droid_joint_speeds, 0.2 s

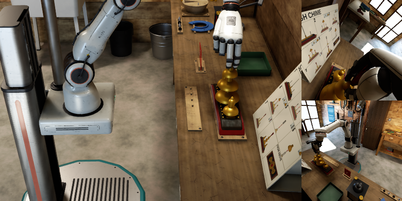R joints -10 29 67 -75 120 70, 667 -23 237, 1 0 -100, -18 -98 0, 17, tips 18 47 177, 35 83 178, 9 87 178, -14 61 79, -31 60 72. Torso joints 440. Base. Camera 326 -1452 1040, 1 82 -57, 100 -2 -1

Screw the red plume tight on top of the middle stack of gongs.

[-0.01, -0.22, 0.28, 0.19, -0.52, -0.12, 0.86, -0.003, -0.008, -0.001, 0.003, 0.010, -0.003, 0.001, 0.007, -0.003, 0.000, 0.000, 0.000, 0.000, 0.000, 0.000, 0.000, 0.000, 0.000, 0.00]
